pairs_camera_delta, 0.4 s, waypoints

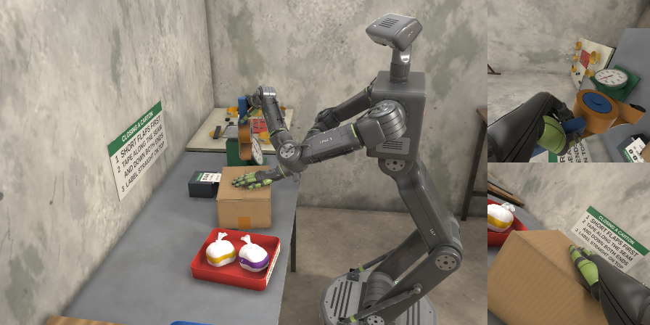R 49 138 1685, -39 84 37, -92 -32 -25, 29, tips 54 104 74, 27 143 97, 5 153 102, -17 145 97, -40 123 85. L -2 -191 1746, -61 58 54, -21 54 -81, 16, tips 19 -23 125, 22 -54 125, 5 -52 123, -11 -48 113, -23 -39 101. Base. Camera 959, -5 -89 -45

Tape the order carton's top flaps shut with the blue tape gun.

R: position x=+7 y=+18 z=+13 rotation rx=+1.1 ry=+1.9 rz=-4.0 grip=-15 thumb thumb_x=+3 thumb_y=-1 thumb_z=+1 index index_x=-1 index_y=-5 index_z=+5 middle middle_x=+1 middle_y=-8 middle_z=+8 ring ring_x=+0 ring_y=-6 ring_z=+6 little little_x=+0 little_y=+0 little_z=-1 | L: position x=+1 y=+20 z=+5 rotation rx=+0.8 ry=+0.0 rz=-0.5 grip=-15 thumb thumb_x=-3 thumb_y=-39 thumb_z=-15 index index_x=-3 index_y=+20 index_z=-10 middle middle_x=+0 middle_y=+7 middle_z=-3 ring ring_x=+1 ring_y=+10 ring_z=-7 little little_x=+5 little_y=+6 little_z=-6 | base forward=+1 left=+0 turn_left=+0.0
